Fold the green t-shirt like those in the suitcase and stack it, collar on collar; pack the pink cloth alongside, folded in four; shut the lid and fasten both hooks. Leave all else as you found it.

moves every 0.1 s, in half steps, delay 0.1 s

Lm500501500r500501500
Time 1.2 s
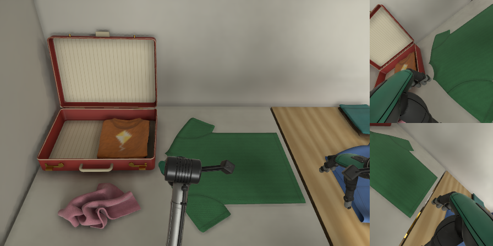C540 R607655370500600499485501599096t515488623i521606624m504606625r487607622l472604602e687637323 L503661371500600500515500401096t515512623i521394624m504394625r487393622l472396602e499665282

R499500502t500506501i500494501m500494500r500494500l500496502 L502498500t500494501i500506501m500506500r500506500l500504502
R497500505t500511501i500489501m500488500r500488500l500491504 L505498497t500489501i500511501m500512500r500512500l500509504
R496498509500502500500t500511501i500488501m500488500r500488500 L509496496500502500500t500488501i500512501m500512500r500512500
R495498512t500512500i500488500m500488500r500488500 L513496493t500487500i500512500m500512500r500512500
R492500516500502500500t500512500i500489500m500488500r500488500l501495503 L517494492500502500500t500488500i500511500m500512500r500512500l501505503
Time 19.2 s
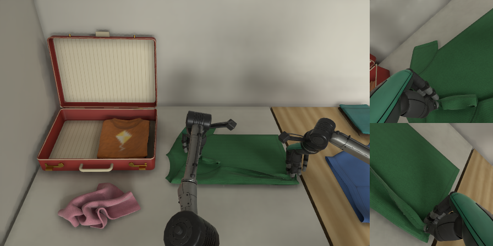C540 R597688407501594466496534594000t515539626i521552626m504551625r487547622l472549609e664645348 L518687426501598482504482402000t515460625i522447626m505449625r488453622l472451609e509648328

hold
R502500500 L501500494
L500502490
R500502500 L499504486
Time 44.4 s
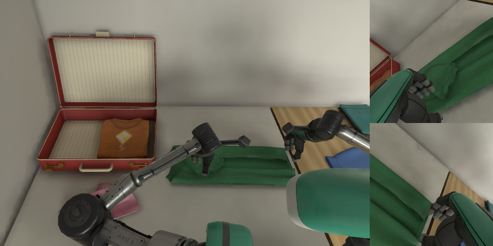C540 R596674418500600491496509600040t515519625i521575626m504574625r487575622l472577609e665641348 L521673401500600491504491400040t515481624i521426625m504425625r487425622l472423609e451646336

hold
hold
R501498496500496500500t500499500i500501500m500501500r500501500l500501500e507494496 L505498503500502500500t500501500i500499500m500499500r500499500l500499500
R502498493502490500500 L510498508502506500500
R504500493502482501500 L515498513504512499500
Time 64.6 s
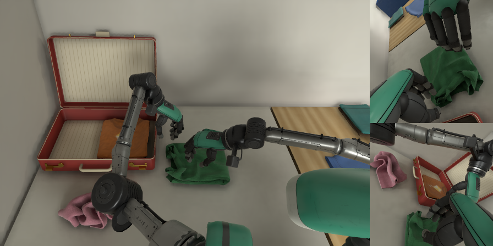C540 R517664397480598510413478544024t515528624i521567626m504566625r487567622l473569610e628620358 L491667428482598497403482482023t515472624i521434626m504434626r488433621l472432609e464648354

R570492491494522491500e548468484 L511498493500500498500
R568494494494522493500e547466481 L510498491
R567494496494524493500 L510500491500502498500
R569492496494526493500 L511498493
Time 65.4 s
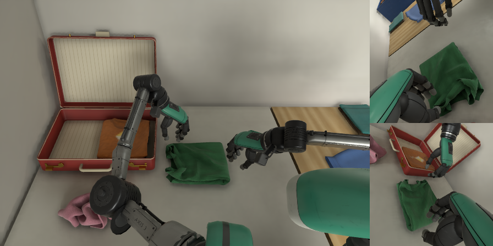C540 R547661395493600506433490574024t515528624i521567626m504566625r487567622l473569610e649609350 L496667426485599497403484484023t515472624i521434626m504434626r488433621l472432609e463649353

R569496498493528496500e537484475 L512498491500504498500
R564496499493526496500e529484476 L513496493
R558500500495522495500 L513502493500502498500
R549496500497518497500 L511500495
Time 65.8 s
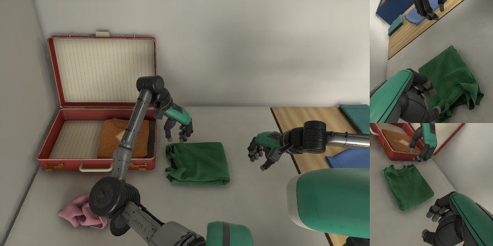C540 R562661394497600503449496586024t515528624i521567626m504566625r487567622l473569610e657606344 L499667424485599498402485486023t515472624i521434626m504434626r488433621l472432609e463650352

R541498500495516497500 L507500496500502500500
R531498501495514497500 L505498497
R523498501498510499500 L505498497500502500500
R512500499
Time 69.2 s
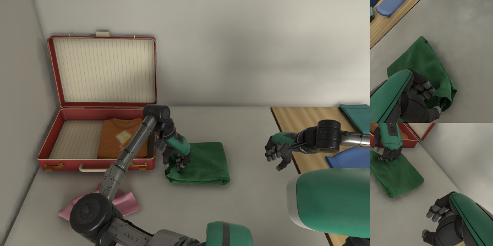C540 R573661395500600500462500592024t515528624i521567626m504566625r487567622l473569610e663605341 L495687412473596499404473496023t515472624i521434626m504434626r488433621l472432609e454652341

L473498498
L479498499
L486494501
L490482500500500498500
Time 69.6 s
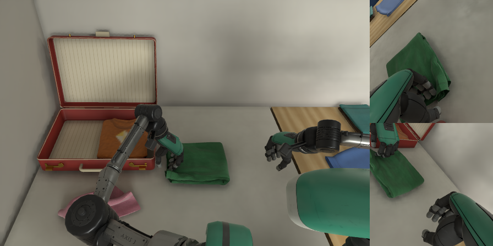C540 R573661395500600500462500592024t515528624i521567626m504566625r487567622l473569610e663605341 L490687412473596499404473496023t515472624i521434626m504434626r488433621l472432609e453650338

L494470501501500494500
L496458501502500489500
L496454501502500489500
L496456501500500490500
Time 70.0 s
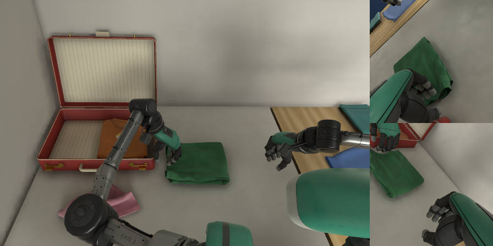C540 R573661395500600500462500592024t515528624i521567626m504566625r487567622l473569610e663605341 L488680412478598499403478496023t515472624i521434626m504434626r488433621l472432609e453649339

L499462502500500490500
L505470505500500492500
L510476506501500494500
L516480508501500494500
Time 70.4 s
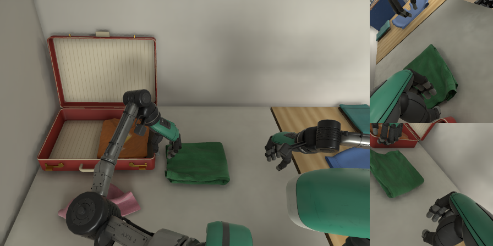C540 R573661395500600500462500592024t515528624i521567626m504566625r487567622l473569610e663605341 L489672413485599500401485496023t515472624i521434626m504434626r488433621l472432609e454648340

L521484509501500494500
L523488509499500494500
L520490507499500496500
L520492506501500496500
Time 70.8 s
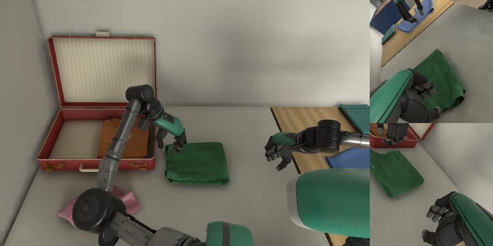C540 R573661395500600500462500592024t515528624i521567626m504566625r487567622l473569610e663605341 L493669415489599499401489496023t515472624i521434626m504434626r488433621l472432609e456649343

L518494506
L514494505
L511496503500500498500
hold
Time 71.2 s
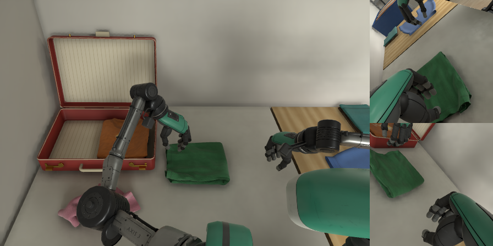C540 R573661395500600500462500592024t515528624i521567626m504566625r487567622l473569610e663605341 L497668416491600500401491496023t515472624i521434626m504434626r488433621l472432609e457650346

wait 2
L500500500
hold
L500500500
L498500500
hold
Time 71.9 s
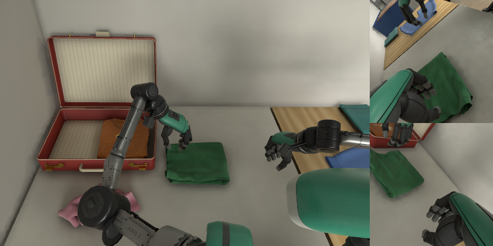C540 R573661395500600500462500592024t515528624i521567626m504566625r487567622l473569610e663605341 L497668417491600500400491496023t515472624i521434626m504434626r488433621l472432609e458650346

hold
hold
L508500500t500506501i500495500m500495500r500495500l501494500
L518500500t500509501i500492500m500492500r500492500l501491500e501496504
L527500502t500508500
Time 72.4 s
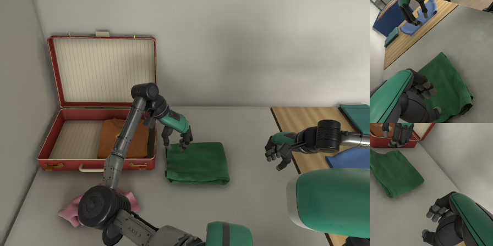C540 R573661395500600500462500592024t515528624i521567626m504566625r487567622l473569610e663605341 L498668417491600500400491496028t515475625i521431626m504431626r488431622l472429609e458651346

L534500504
L544500504
L550502502
L552504504500500498500
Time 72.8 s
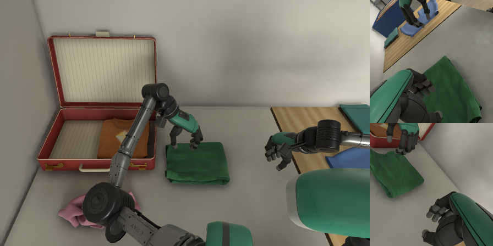C540 R573661395500600500462500592024t515528624i521567626m504566625r487567622l473569610e663605341 L506669418491600500400491496040t515481624i521426626m504426626r488425622l473423609e460651349

L553506506
L550508504501500498500
L548508505
L548510503
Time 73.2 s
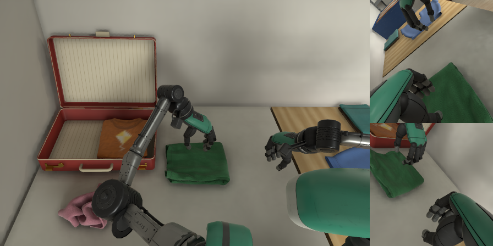C540 R573661395500600500462500592024t515528624i521567626m504566625r487567622l473569610e663605341 L517670419492600500400492496040t515481624i521426626m504426626r488425622l473423609e464653353

L548510503
L546512503
L544512504
L546518503
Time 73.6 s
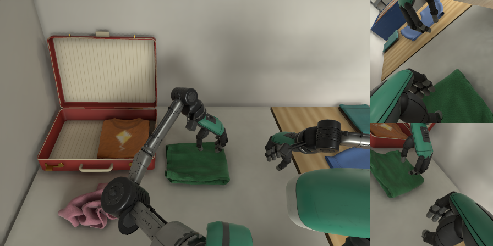C540 R573661395500600500462500592024t515528624i521567626m504566625r487567622l473569610e663605341 L528673420493600500400493496040t515481624i521426626m504426626r488425622l473423609e468655356

L548524503
L544532504
L536536504
L523540503
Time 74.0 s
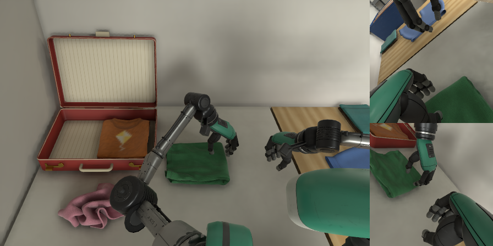C540 R573661395500600500462500592024t515528624i521567626m504566625r487567622l473569610e663605341 L537679421493600500400493496040t515481624i521426626m504426626r488425622l473423609e473658359

L511540502e499508494
L502538500
L500534498
L500528500
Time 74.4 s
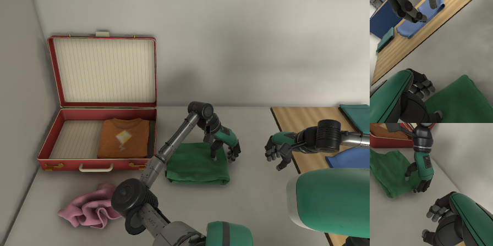C540 R573661395500600500462500592024t515528624i521567626m504566625r487567622l473569610e663605341 L539687421493600500400493496040t515481624i521426626m504426626r488425622l473423609e473661359

L500520500
L500510500
hold
hold
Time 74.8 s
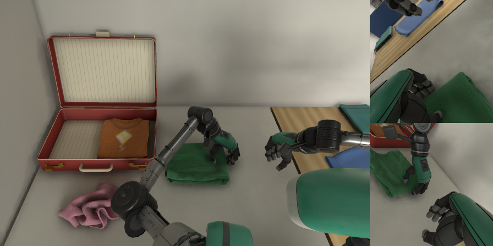C540 R573661395500600500462500592024t515528624i521567626m504566625r487567622l473569610e663605341 L539690421493600500400493496040t515481624i521426626m504426626r488425622l473423609e473662358

hold
L498504500t500495501i500506500m500506500r500505500l500506500
L496504499
L494504499t500495500i500506500m500506500r500505500
L494506499t500493500i500507500m500506500r500505500l500505500
L494506499t500493500i500507500m500506500r500505500l500505500
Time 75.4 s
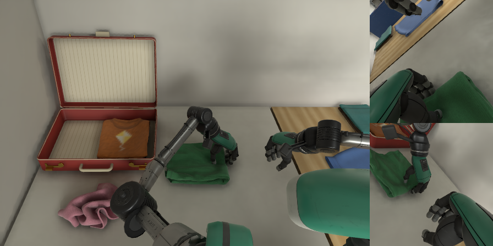C540 R573660394500600500462500592024t515528624i521567626m504566625r487567622l473569610e663605341 L539690421493600500400493496032t515478625i521431626m504431626r488430622l473428609e472662357

L494504499t500494500i500507500m500506500r500505500l500505500
Lt500493499i500507499m500506499r500505500l500505500
L496506499t500493499i500507499m500506499r500505500l500504500
L494506499500500498500t500493499i500507499m500506499r500505500l500504500
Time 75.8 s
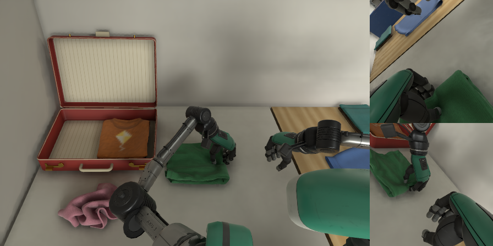C540 R573661394500600500462500592024t515528624i521567626m504566625r487567622l473569610e663605341 L538690421492600500400492496020t515473625i521439626m504438626r488436622l473434609e472662357

L494506499t500499499i500505500m500505500r500505500l500504500
L494506501i500505500m500504500r500505500l500504500
L494506501498500499500i500505500m500505500r500505500l500504500
L494504499499500496500i500506499m500505500r500505500l500504500
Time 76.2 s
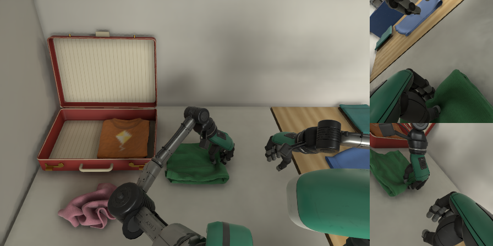C540 R573661394500600500462500592024t515528624i521567626m504566625r487567622l473569610e663605341 L537690421493600501400493496011t515471624i521445626m504444625r488442622l473440609e471662356

L492504500i500506499m500505500r500505500l500504500
Li500506499m500505500r500506500l500504500
Li500503499r500506500l500505500
Lt501484497i499508497m500504498l500507500
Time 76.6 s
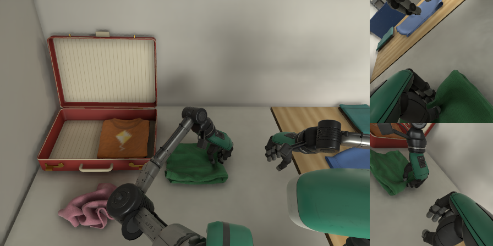C540 R573661395500600500462500592024t515528624i521567626m504566625r487567622l473569610e663605341 L536690421495600501400495496007t515472624i521450625m504449626r488448622l472444609e471662356

Lt503470489i498515493m500507495r500503499
Lt505460482i497521489m501510493
Lt505462482m501511494
Li498522489
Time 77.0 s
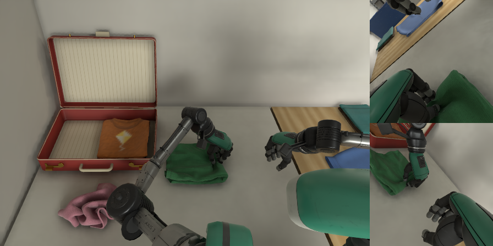C540 R573661395500600500462500592024t515528624i521567626m504566625r487567622l473569610e663605341 L536690421495600500400495496002t515468624i520451625m504451625r487452622l472451609e471662356

Lt505463482m500512494
Lt505463482i497523488m502513494
Lt505462481i497523488
hold
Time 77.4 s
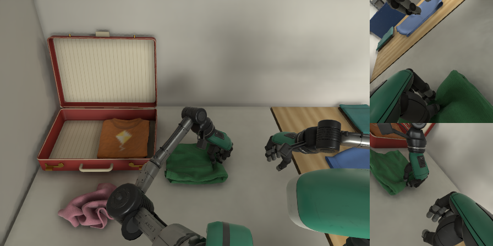C540 R573661395500600500462500592024t515528624i521567626m504566625r487567622l473569610e663605341 L536690421495600501400495496001t515467624i521451625m505451626r487452621l472451609e471662356

Lt505461481m501513493
hold
L498498499
L498488499499500496500
L496476499499500494500
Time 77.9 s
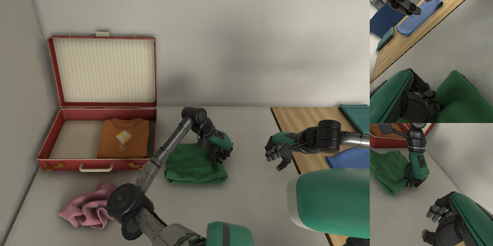C540 R573661395500600500462500592024t515528624i521567626m504566625r487567622l473569610e663605341 L536690421495600500400495496001t515467624i521451625m504451626r487452621l472451609e470662356

L494466499501500494500
L491460498501500494500
L491458498
L489458498
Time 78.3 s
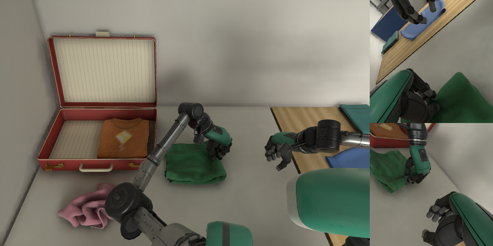C540 R573661395500600500462500592024t515528624i521567626m504566625r487567622l473569610e663605341 L535684421499600500400499496001t515466624i521451625m504451626r487453621l472451609e470661356

L489462498
L485462499
L484464500
L485470497
